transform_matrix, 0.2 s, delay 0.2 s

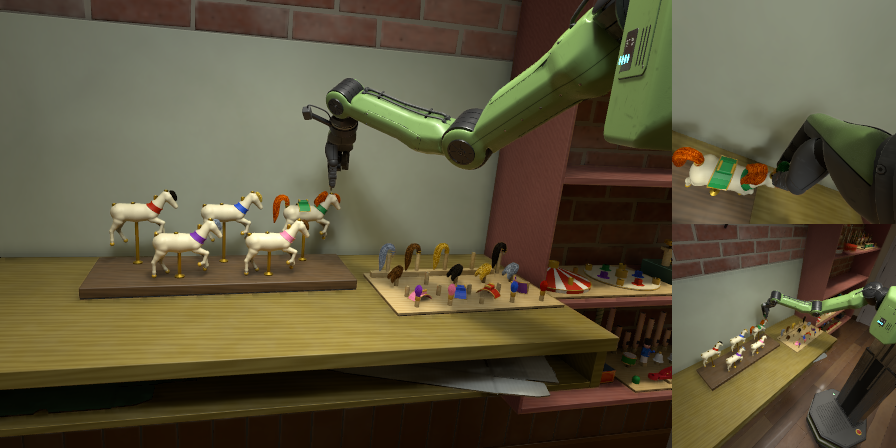R 556 -573 227, 0 0 -100, 23 -97 0, 3, tips 15 31 125, 16 53 126, 7 45 65, -10 42 57. Base. Camera 305 553 412, 20 -95 -25, -97 -22 7
matrix: 0.973 0.230 0.004 0.556 0.230 -0.973 0.000 -0.573 0.004 0.000 -1.000 0.227; gripper: 0.003; thumb: 0.015 0.031 0.125; index: 0.016 0.053 0.126; middle: 0.007 0.045 0.065; ring: -0.010 0.042 0.057
base: 0.000 0.000 0.000

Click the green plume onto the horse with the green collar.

matrix: 0.972 0.234 0.005 0.556 0.234 -0.972 0.000 -0.573 0.005 0.001 -1.000 0.214; gripper: 0.000; thumb: 0.016 0.039 0.123; index: 0.017 0.047 0.124; middle: 0.006 0.044 0.065; ring: -0.010 0.042 0.059
